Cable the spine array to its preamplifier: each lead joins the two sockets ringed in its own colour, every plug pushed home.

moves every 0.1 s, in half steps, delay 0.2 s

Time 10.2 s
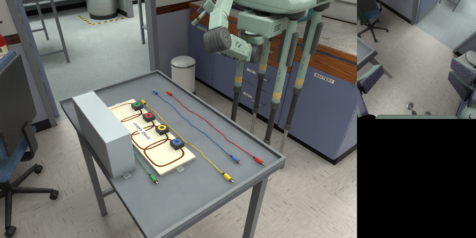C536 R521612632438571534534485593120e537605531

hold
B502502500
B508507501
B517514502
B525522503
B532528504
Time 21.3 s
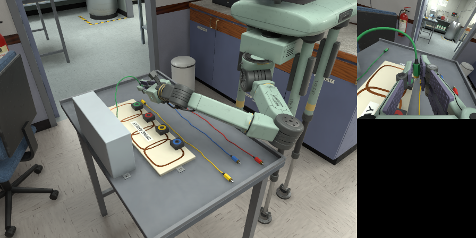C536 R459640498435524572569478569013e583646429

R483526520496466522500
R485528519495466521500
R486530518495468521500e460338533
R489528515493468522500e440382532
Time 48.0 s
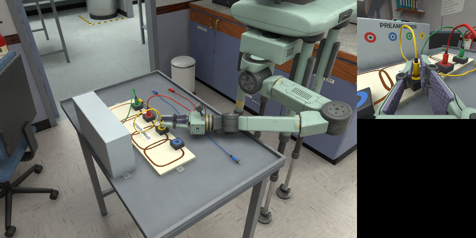C536 R483660464400500503503501600016e632646446

hold
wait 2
R511494498500508500500
R526488496499516499500
R533486489495518491500
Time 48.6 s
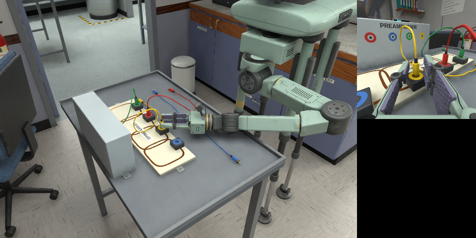C536 R483660464400500503503500600029e632645446

R532488487491518484500
R533488486487520477500
R535486485484522474526
R536486483482522474500
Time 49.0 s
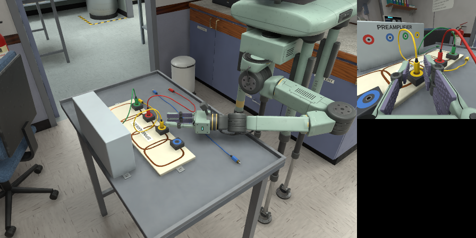C536 R489658462401506515515503599029e640650453

R536488483482522474500
R538488482482522474500
R538488482482522474500
R539488481480522472500
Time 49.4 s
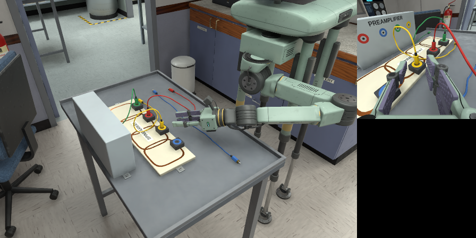C536 R497655459408528527531511594043e643642455

R539488481480522472500
R539488481479520473500
R541490479477520472500
R542490478477518472500
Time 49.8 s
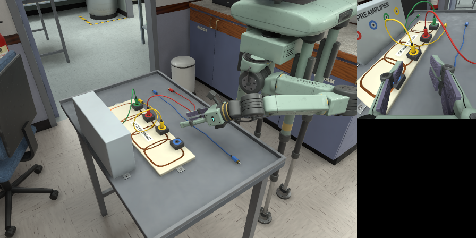C536 R506652455421549535548515586054e642632455

R544490477477518472500e487440506
R547490474476518473500e485438511
R547492474476516473500
R548494473473514473500e490458509
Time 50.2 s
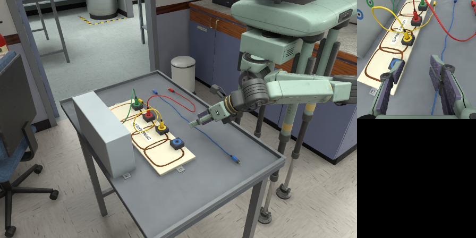C536 R515650451437570535562517576054e639620456

R551494473472514474500e493480504
R555494469472512474500e497490503
R558498466470508476500e503502503
R562504461467504478500e515496516
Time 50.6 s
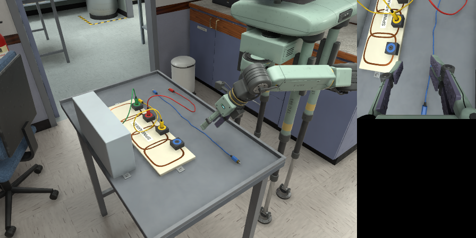C536 R526648445456586526574518565054e637612458

R563512459465498483500
R564524458464494487500
R557534462465492491500
R541538468469498496500
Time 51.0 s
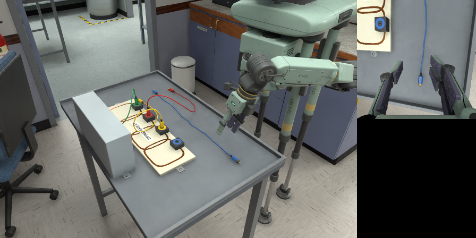C536 R539648437470595507578520559054e640611462

R521532481476506497500
R508520490486506499500
hold
hold
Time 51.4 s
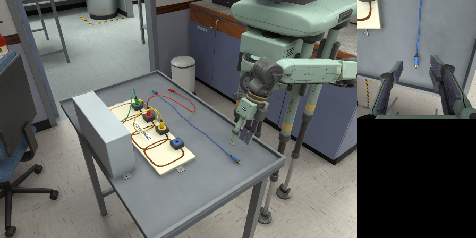C536 R548655431474595485579530554054e648613469

R500500500
R499502499500500500472
R496518496
R490534492
R489542491501502499500
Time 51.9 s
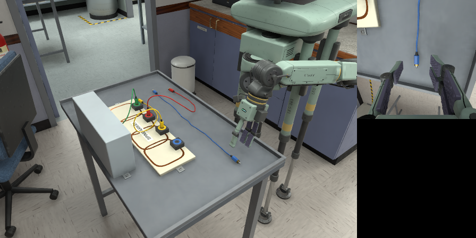C536 R548657430474595483579531552053e648613470

R490540492
R490536492
R492532494499500501495
R493524495
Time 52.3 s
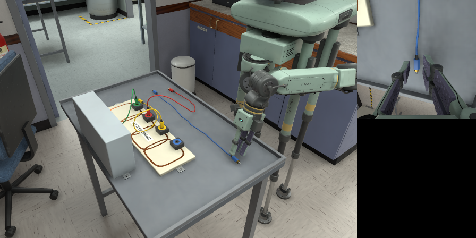C536 R546665428475595484580530552027e647616467

R496516498
R497508500
hold
R500506500501500499479
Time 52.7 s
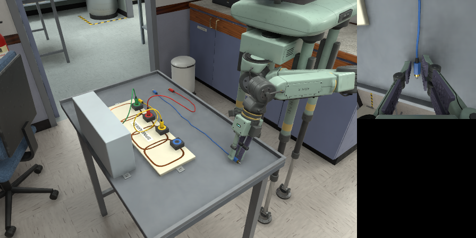C536 R545669428474595483580531552021e646618465

hold
hold
hold
hold
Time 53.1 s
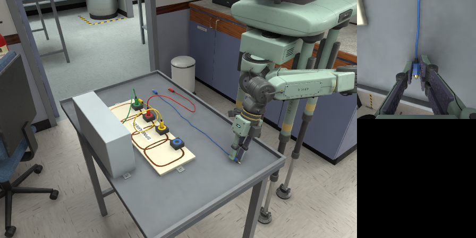C536 R545670428475595484580530552013e646617465

hold
hold
hold
hold
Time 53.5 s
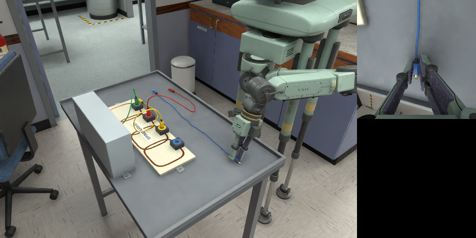C536 R545670428475595484580530552013e646617465

hold
R497490500503504500500
R497478500507508499500
R499476501514516495500
R498482504523522493500
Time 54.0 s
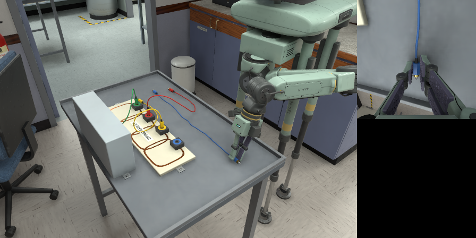C536 R544669428474595484581530551012e646617464

R497486506526524493500
R496486504529526493500
R496486504529526493500
R496486504529524493500
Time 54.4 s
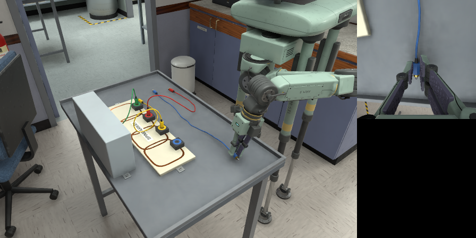C536 R544665428477597502588520543012e642618459

R493482507529522493500
R493482507530520494500e452498465
R490480507532520493500
R488478508533518495500
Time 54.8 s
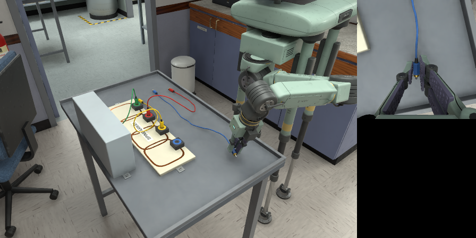C536 R543661429484595526595508529012e633620451

R484476509534516496500
R481476509537512496500e450502472
R477474510537506499500e452486479
R473470511535502500500e457492482
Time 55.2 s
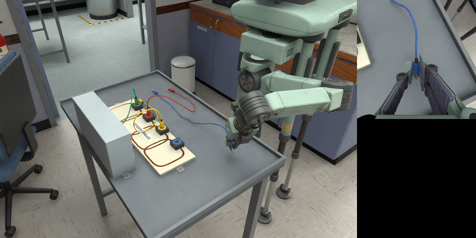C536 R540657431492586550599499517012e623621444

R470470514535496503500
R467472514535490506500
R465476512534484507500
R465478512531480510500
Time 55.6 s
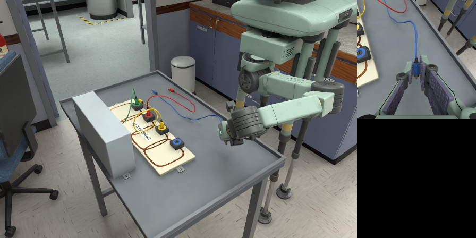C536 R536651433494572569599495514012e613621439

R465480512529476511500
R467482511528474513500e521526503
R464486511526472514500
R464488511522472515500
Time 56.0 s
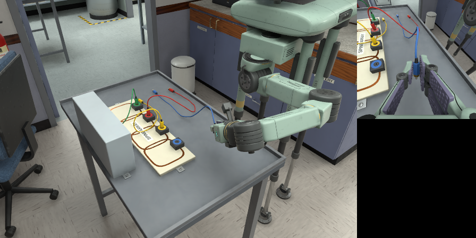C536 R527646436478551583596497527012e613627437

R467490508519470515500e536548510
R467492508519468515500
R467496508519468515500
R466498507516468515500
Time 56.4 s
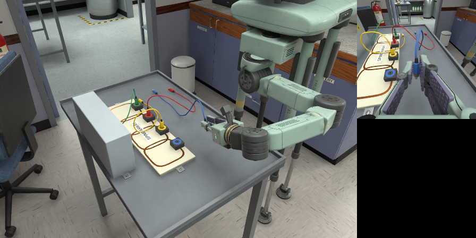C536 R520643438457534584589501545012e619634439

R467502505515468514500
R468504507513468515500
R470506506513466515500
R470510506512464513500e541536530
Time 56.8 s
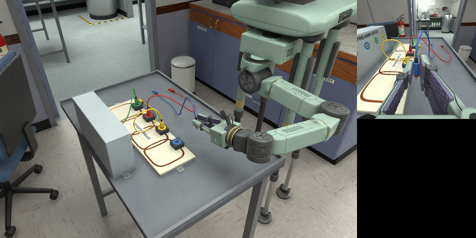C536 R513642440436518574576503565012e627644443

R469514504511464512500
R469518504508464509500
R469524504507464507500
R470528503505464506500
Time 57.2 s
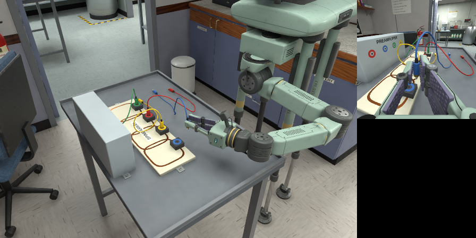C536 R506644441418505557557503582012e635652449

R473530503504466502500
R477530502503470497500
R489520502501482499500
R497508500
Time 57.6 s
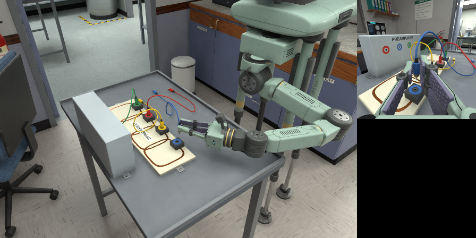C536 R499650441406499534534501594012e640659454

hold
hold
hold
hold
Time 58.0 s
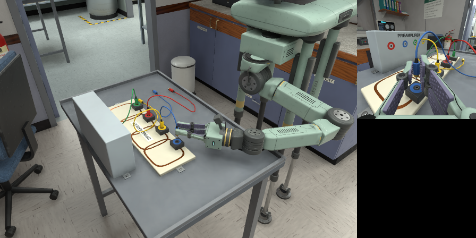C536 R498652441404499527527500596012e642659456

Re500480497
Re504458496
Re503448494
Re502452496
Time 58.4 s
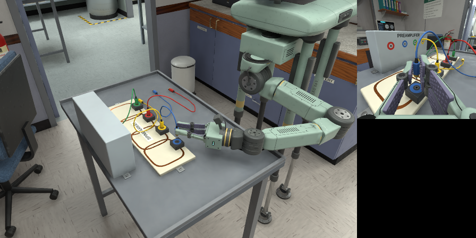C536 R498652441404499527527500596012e642658455

Re499452496
hold
hold
hold
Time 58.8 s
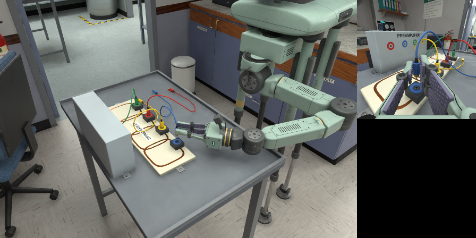C536 R498652441404499527527500596012e642647454

R500502500
R500516500
R499528501
R499528501
R500520500e499472496
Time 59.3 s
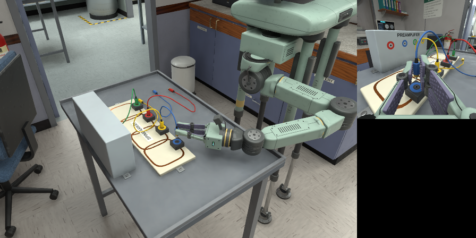C536 R498653441404499527527500596012e642647454

R501514499500500497500
R500512500
R500514500
R500520500499500499500
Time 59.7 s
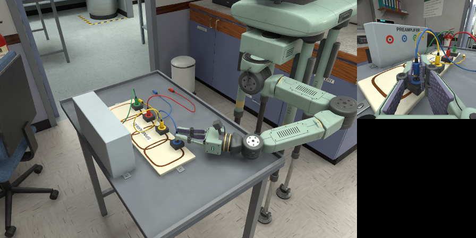C536 R498658442404500527527500596012e641645454

R499526499499500496500
R497528500499500493500
R497524500
hold
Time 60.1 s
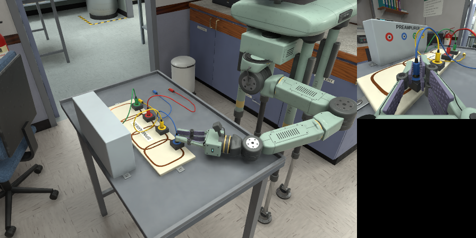C536 R498660442404500527527500596012e641646454

hold
R499510499499500496500
R499500499500500497500
R500498500
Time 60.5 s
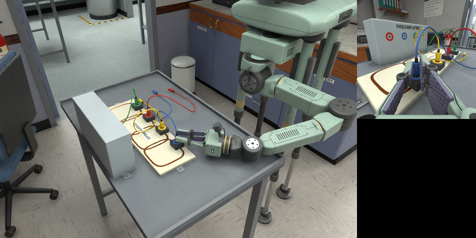C536 R498660442404499527527500596012e641647454

R500498500499500499516
hold
hold
hold
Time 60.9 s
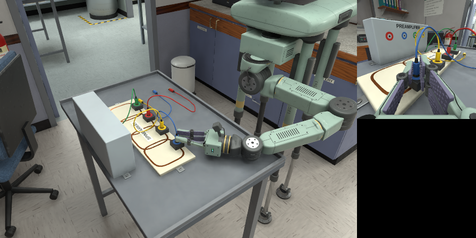C536 R498660442404500527527500596014e641646454

hold
hold
R516488494500502500500
R533470486497506500500
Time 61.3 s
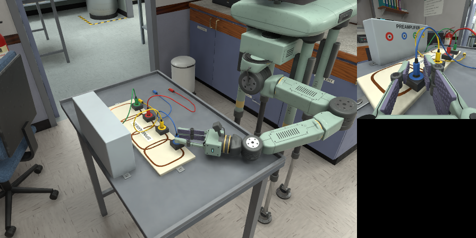C536 R498660442404500527527500596028e642646454

R536440483494514497500
R528418486493524493500
R512410495492530488500e464396484
R497412506494532484526
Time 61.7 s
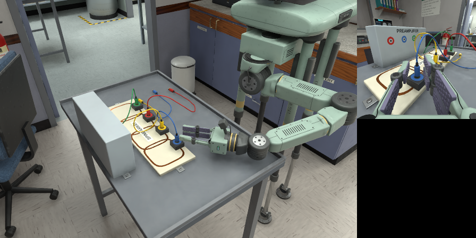C536 R503654439405502531531502595028e643640456

R481422520497534481500
R467432529498534480500
R456444537497532479500e421448466
R448450544497532479500e419472460
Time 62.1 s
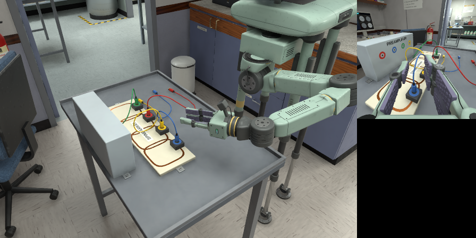C536 R503636440415514551552501585034e634619452

R441462551497530479500e409496453
R433470555497530479500e402510451
R425474563497530479500e386508454
R420478567495528480500e375504462
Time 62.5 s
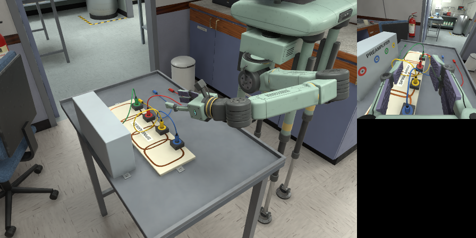C536 R493625449433527569570492571054e616612444

R420486567494526481500e372496478
R417490567492526483500e365496487
R414496569491524484500e367496499
R414502569489520485500e368504506
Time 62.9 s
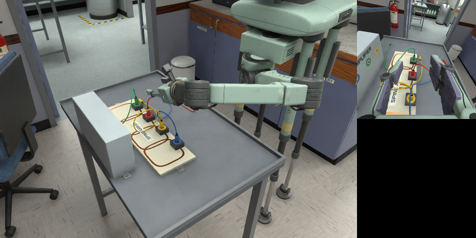C536 R477620462454538580582483555054e591612436

R414508566486518488500e374500519
R414510566485516489500e375492532
R414514566483514491500e379498539
R416520565482510492500e386498546
